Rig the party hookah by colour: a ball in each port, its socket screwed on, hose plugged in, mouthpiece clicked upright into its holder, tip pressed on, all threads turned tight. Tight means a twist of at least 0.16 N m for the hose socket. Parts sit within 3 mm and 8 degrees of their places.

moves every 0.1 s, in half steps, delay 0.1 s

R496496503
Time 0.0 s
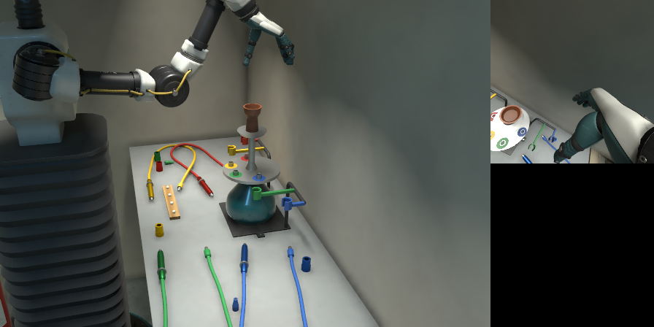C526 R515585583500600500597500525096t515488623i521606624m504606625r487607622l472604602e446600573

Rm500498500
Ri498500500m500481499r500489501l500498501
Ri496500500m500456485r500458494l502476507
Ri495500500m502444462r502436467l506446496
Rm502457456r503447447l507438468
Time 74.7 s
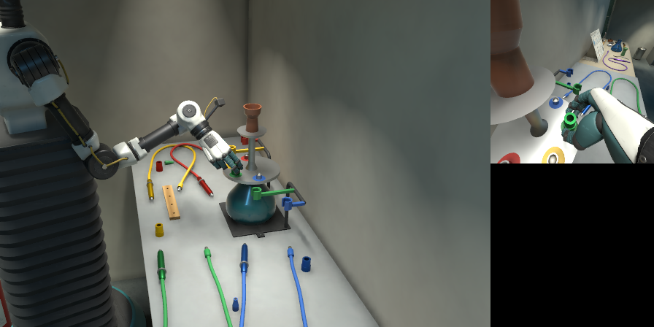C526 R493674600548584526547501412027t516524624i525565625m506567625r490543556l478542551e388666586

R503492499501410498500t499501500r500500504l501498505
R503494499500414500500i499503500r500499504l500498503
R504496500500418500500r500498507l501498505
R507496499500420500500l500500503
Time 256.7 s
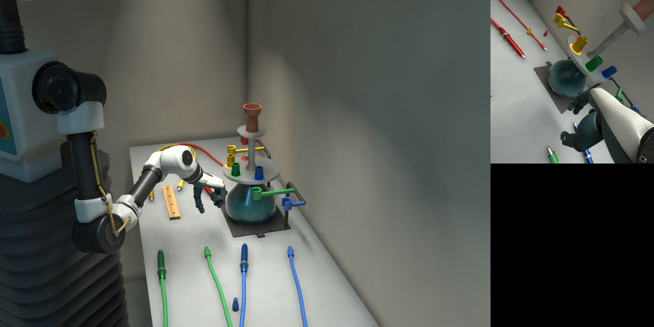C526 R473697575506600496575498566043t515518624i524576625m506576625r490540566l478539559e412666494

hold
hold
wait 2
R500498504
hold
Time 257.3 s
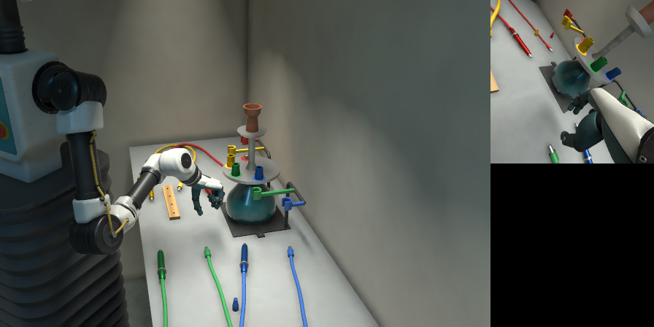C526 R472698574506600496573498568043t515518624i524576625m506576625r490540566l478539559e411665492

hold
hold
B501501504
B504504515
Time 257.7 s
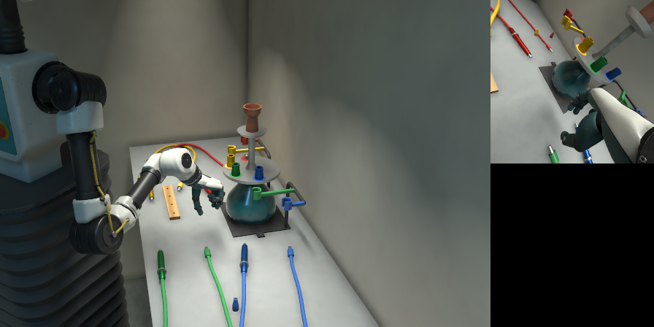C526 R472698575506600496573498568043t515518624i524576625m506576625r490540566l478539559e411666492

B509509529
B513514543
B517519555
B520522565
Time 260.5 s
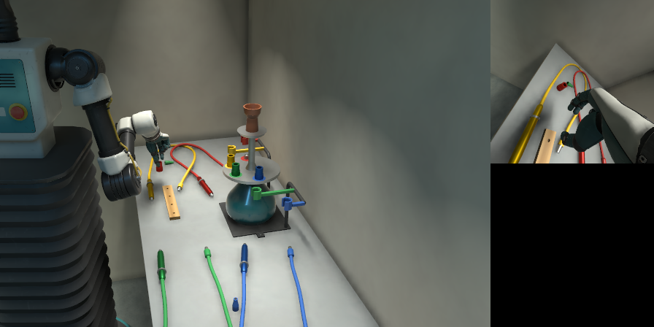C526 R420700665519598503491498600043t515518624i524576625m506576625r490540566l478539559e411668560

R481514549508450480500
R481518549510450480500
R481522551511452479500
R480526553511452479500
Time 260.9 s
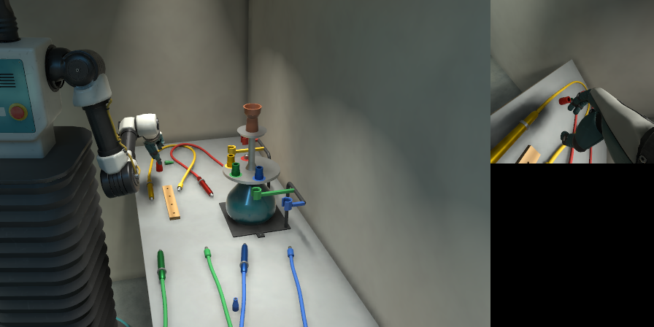C526 R417704675530594518456497590043t515518624i524576625m506576625r490540566l478539559e408669567

R477530553514452478500
R479532554516454477500
R479530554519458476500
R479524550521464477500
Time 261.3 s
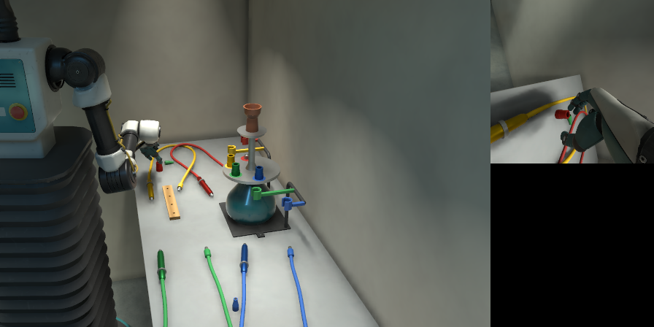C526 R413711688535585538428498570043t515518624i524576625m506576625r490540566l478539559e404671575

R487512529513478484500
R494502511
hold
hold
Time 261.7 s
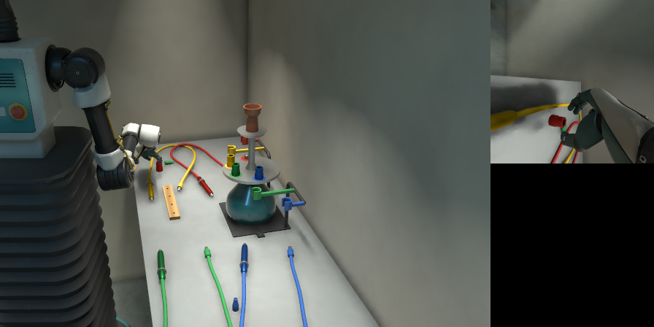C526 R411713694537579549420500560043t515518624i524576625m506576625r490540566l478539559e402671579

hold
R498498499
R496498498
R497498496500498500500
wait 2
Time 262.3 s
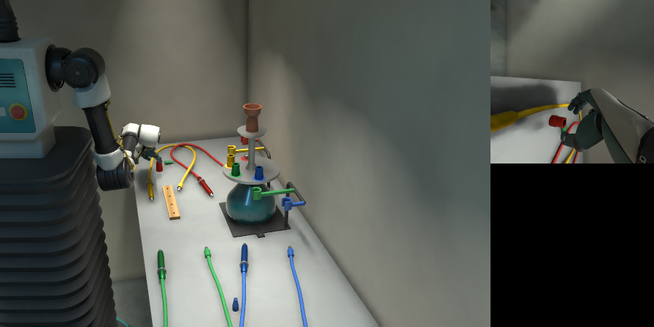C526 R411713693537579549419500559043t515518624i524576625m506576625r490540566l478539559e402671579

hold
R502518514
R505536530
R509542531
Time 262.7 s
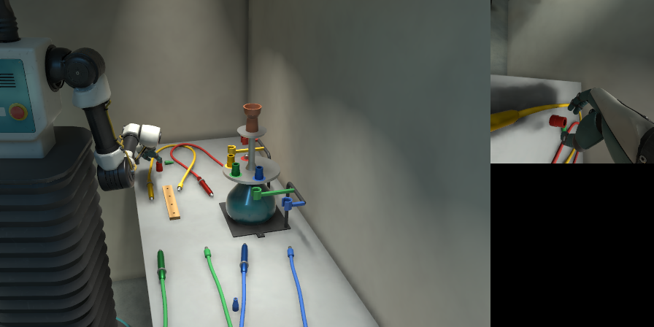C526 R411715694537579550419500559043t515518624i524576625m506576625r490540566l478539559e402671580

R511536526
R509520514
hold
hold
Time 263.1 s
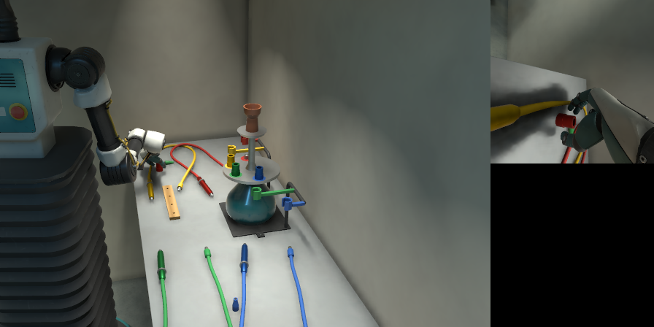C526 R413722700536579549419500559043t515518624i524576625m506576625r490540566l478539559e403670586

hold
hold
hold
Rt500504500i500496500m500495500
hold
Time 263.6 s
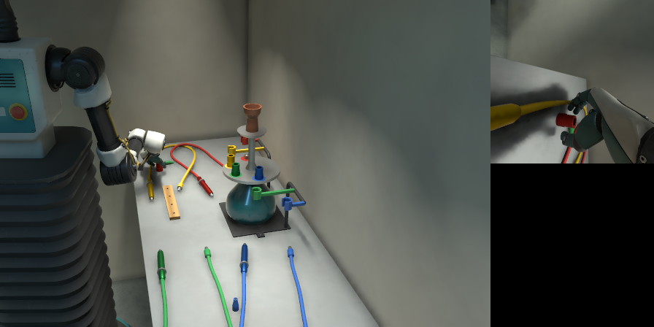C526 R413722700536579550419500559043t515518624i524576625m506576625r490540566l478539559e403670586

Ri500496500m500495500
Rt500503500i500496500m500495500
Rt500503500i500496500m500495500
Rt500503500i500496500m500495500
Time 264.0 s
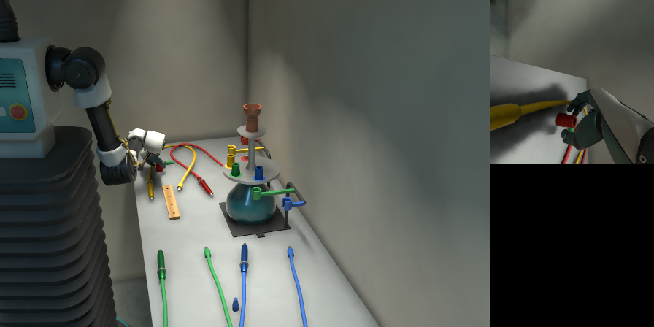C526 R413722700536579550419500559034t515522624i524571625m506570625r490540566l478539559e403670586

Rt500503500i500496500m500495500
Rt500503500i500496500m500495500
Rt500503500i500496500m500495500
Rt499504500i500496500m500495500
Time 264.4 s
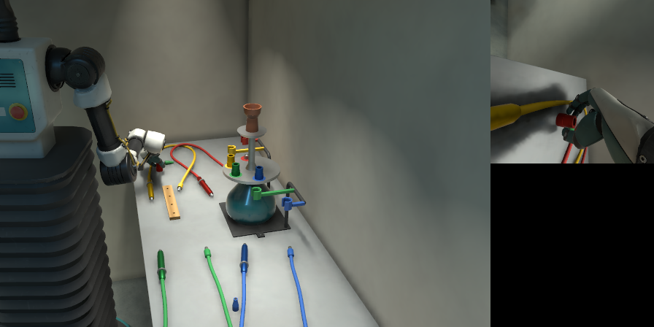C526 R413722700536579550419500559025t516525624i524566625m506563625r490540566l478539559e403670586

Rt499499500i500496500m500499500
Ri500496500m500501499
Rt500499500
Rt501510498m500495498r500500499
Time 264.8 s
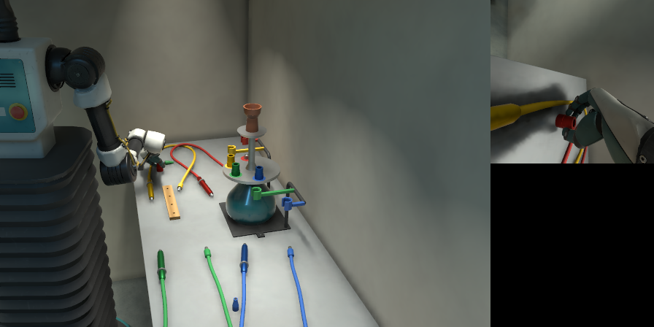C526 R413722700536579550419500559022t515524624i524562625m506562625r490540566l478539559e403670586

Rt502518496i499496498m500491498r500500497l501501498
hold
R498492499i499494498r500500497l501501497
R498480499m499492497r500500497
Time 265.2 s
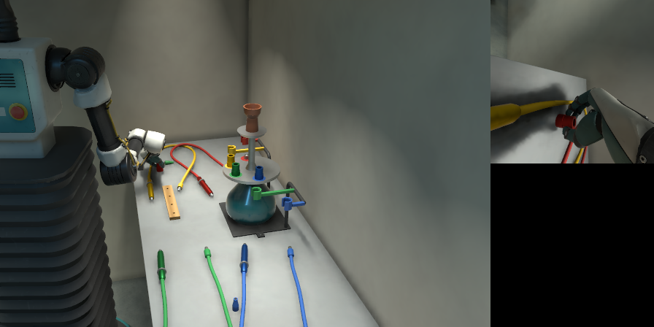C526 R413722700536579550419500559019t515527624i524562625m507560625r490540564l479540558e403670586

R497464501m499491496r500500497l500500498
R498450499r500500497l500500498
R500434500t500515496i499493498r500500497l500500498
R499422502l500501498
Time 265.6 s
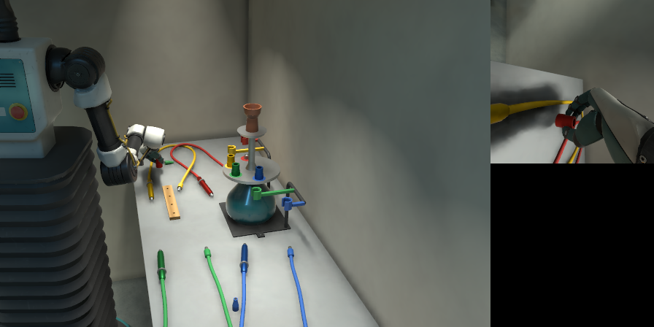C526 R413716700536579550419500559018t516527624i524561625m506560625r490540561l479540555e403670585

R497422501t500516495r500501497l500501498
R498432499t500517495m499491496l500501498
R498452499i498493497l500501498
Ri498492497r500501499
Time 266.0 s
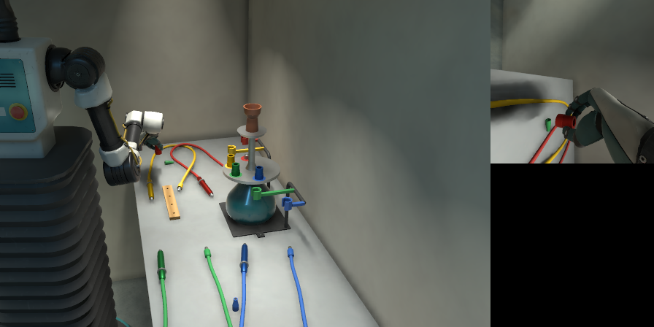C526 R413701699536579550419500559018t516528624i524561625m506560625r490541558l478541552e406670585

Rt501517495m500490495
R498498499t501518495r499501499
Rr499501499
Rr499502499 B501500497
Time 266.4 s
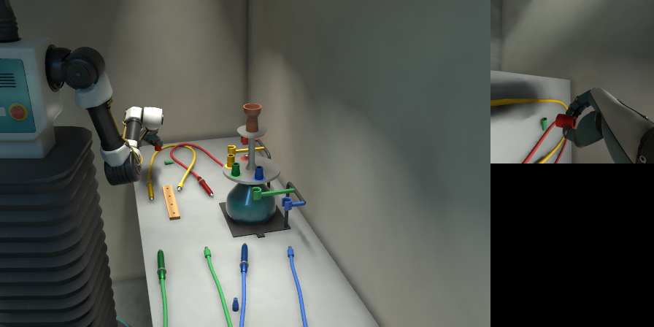C526 R413698700536579550419500559018t515528624i523561625m506560625r490542557l478542551e406670586

Rt501519494i499491497m499490495 B504502490
B509504479
B513506467
B517507457
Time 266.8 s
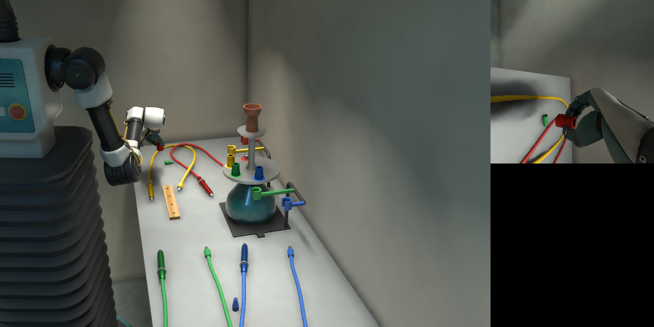C526 R416698699538579549421500561018t515528624i524561625m506560625r490543556l478542551e406670586

B522509447
B525510439
B528511432
B530511427
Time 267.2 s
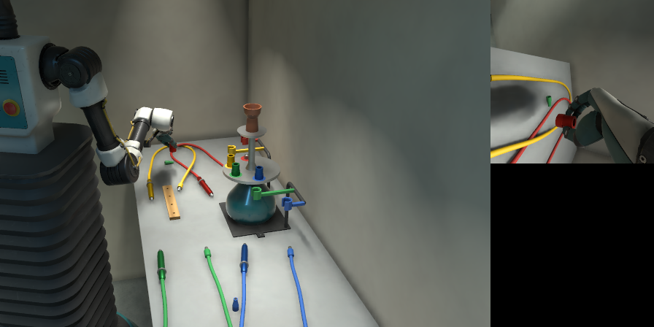C526 R431698695545579542431500573018t515528624i524561625m506560625r490543556l478542551e404670585

B532512422
B532512421
B532512421
B533512421
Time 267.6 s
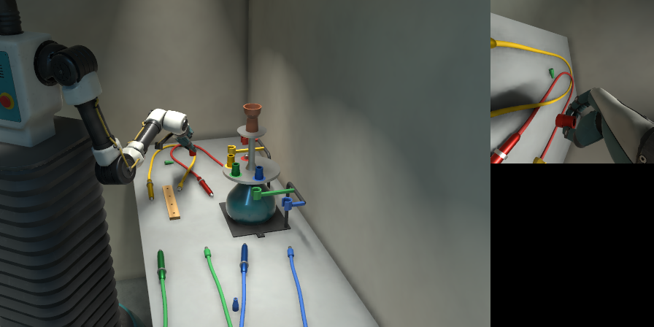C526 R452698686553579531449500586018t515528624i524561625m506560625r490543556l478542551e400670585

B531511425
B529511429
B526510435
B523509442
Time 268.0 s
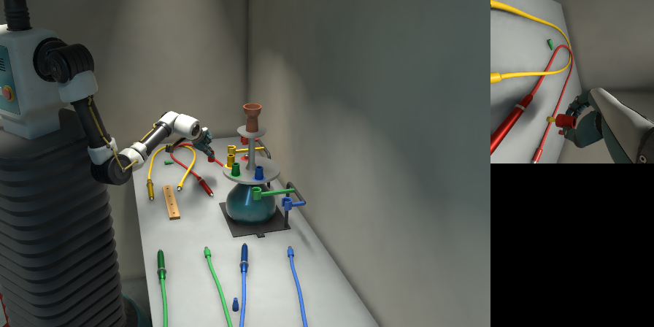C526 R470699673559579518470500595018t515528624i524561625m506560625r490543556l478542551e397670585

B519508452
B516507461
B512505472
B507503483
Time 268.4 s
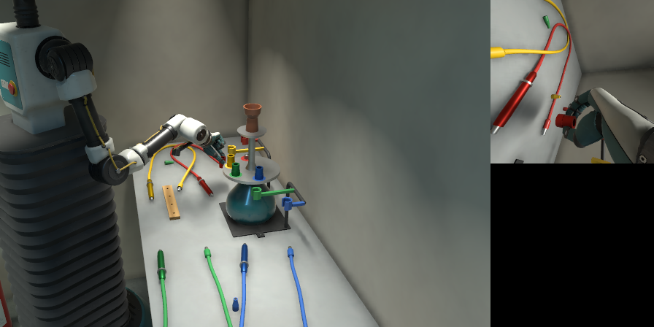C526 R480699662561579509484500599018t515528624i524561625m506560625r490543556l478542551e395670586

hold
Rt500519494m499489495
hold
hold
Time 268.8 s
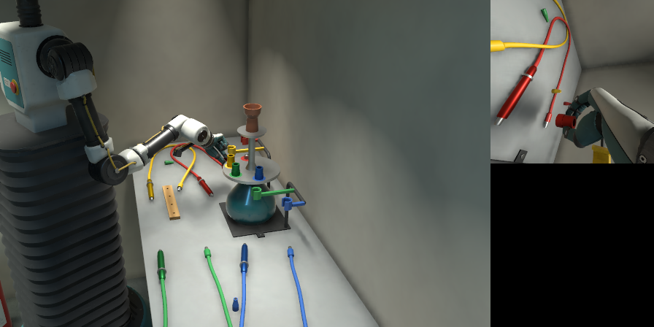C526 R482698659561579507488500599018t515528624i524561625m506560625r490543556l478542551e395670586

hold
R491468513
R485436521
R478408525
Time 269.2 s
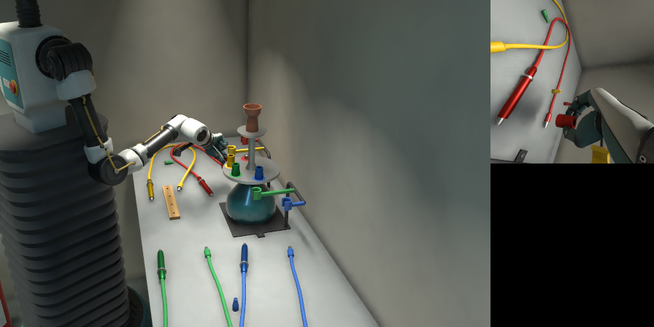C526 R482697660561579507487500599018t515528624i524561625m506560625r490543556l478542551e394670587

R474400520497500501500
R469394513
R466394505499502502500
R462396496499506502500
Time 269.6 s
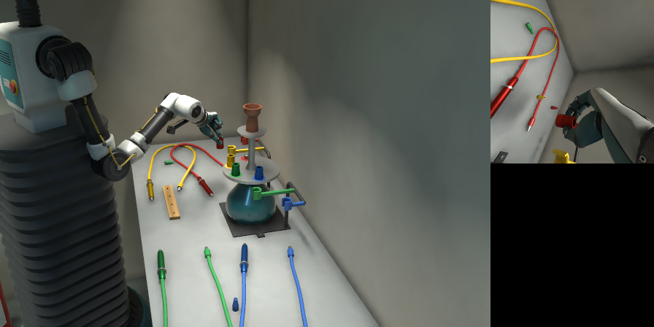C526 R476677664561579507487501599018t515528624i524561625m506560625r490543556l478542551e395670595

R462398487499508502500
R456402477501510503500
R461414466501512503500
R500452462499512502500
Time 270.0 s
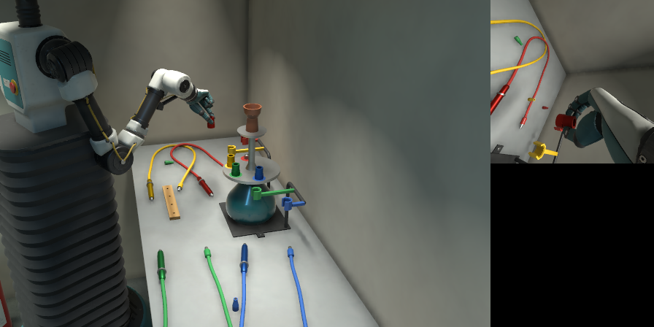C526 R468656661560580504493501600018t515528624i524561625m506560625r490543556l478542551e395668605

R543494461497510501500
R571532462496506500500
R579552464497504501500
R577558461499504502500
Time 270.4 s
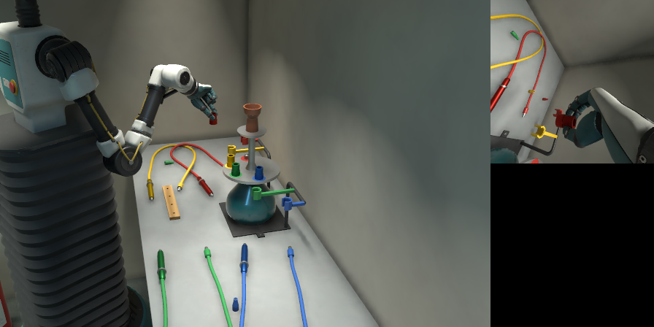C526 R475653652560580498500502600018t515528624i524561625m506560625r490543556l478542551e406666592

R573554454500506504500
R573546445502508505500
R571538440503508506500
R564526441504510505500
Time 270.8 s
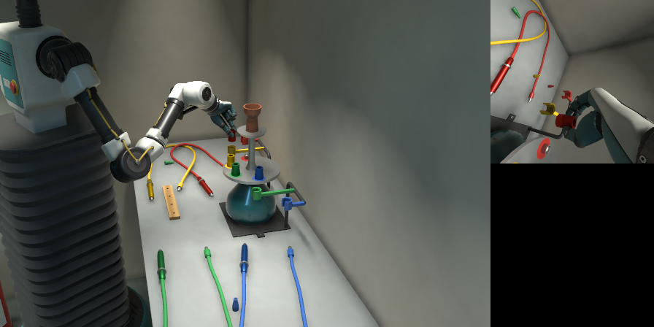C526 R491665642557582496504503600018t515528624i524561625m506560625r490543556l478542551e417657568

R551514450505510503500t499519495m500488495
R529506470
hold
hold
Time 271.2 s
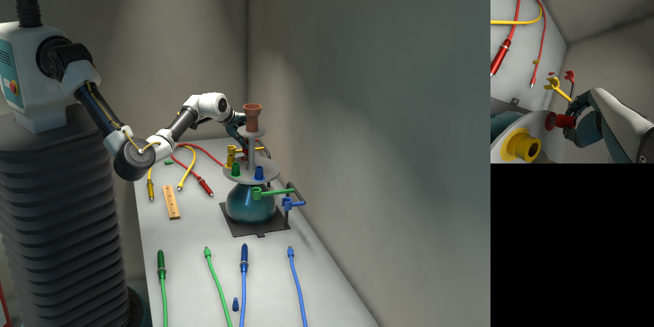C526 R502669632554584495510500600018t514527624i524561625m506560625r490543556l478542551e423646554

Rt501520494i499493498
hold
hold
R498508499497500496500
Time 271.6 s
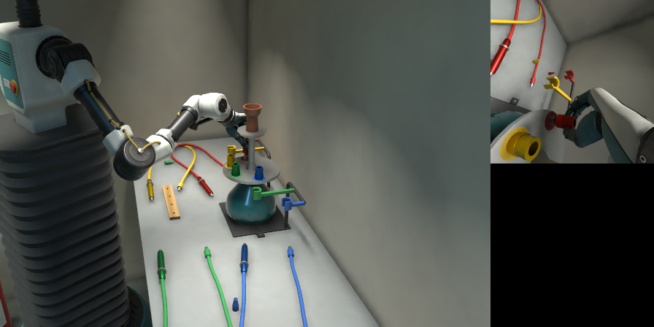C526 R502669632554584495510500600018t514527624i524560625m506560625r490543556l478542551e423646554

R496518498497500492500
R496522500
R495518502499500497500
R497510501
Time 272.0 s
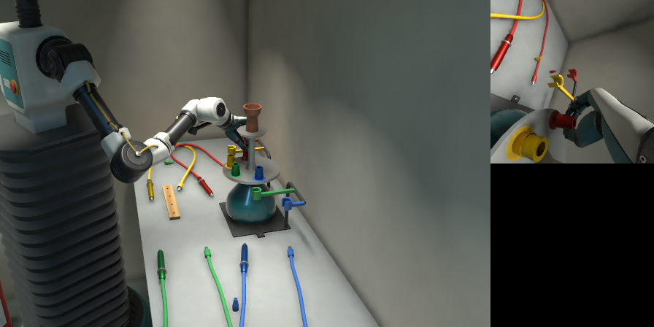C526 R502672631557582494510501600018t514527624i524560625m506560625r490543556l478542551e420648554

Rt502520494m499488494
hold
hold
R499500502500516500500t502521493
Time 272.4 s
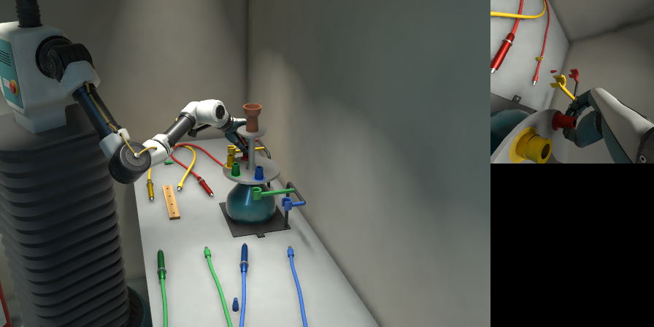C526 R502674631558581494509501600018t514527624i524560625m506559625r490543556l478542551e420649555

R500500504500534500500i498492497
R503502506499556502500m500488494
R505502507497574501500
R507502508497586501500
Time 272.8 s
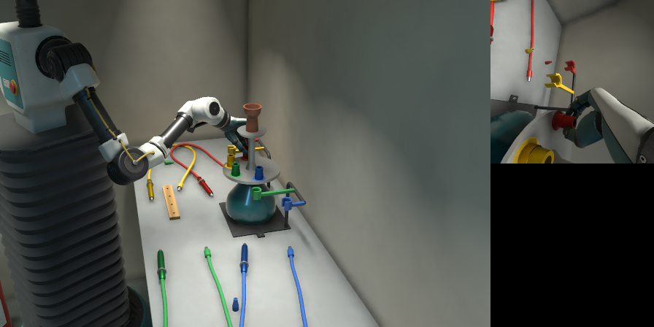C526 R502674632553582478537500593018t514528624i523561625m506559624r490543556l478542551e415657565

R508502506498592499500
R509502505500596500500
R509502505498600499500
R510502503497604501500
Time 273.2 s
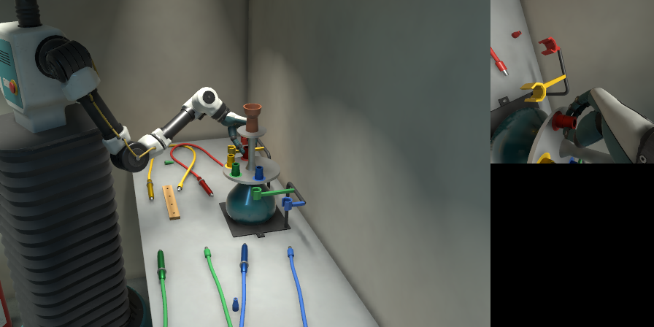C526 R503674632528582450587501550018t514527624i523560625m506559624r490543556l478542551e410664598

R509500500497606501500
R508500497498602499500
R506500497498596499500t503522494i499494498m499489495
R505500496500588500500
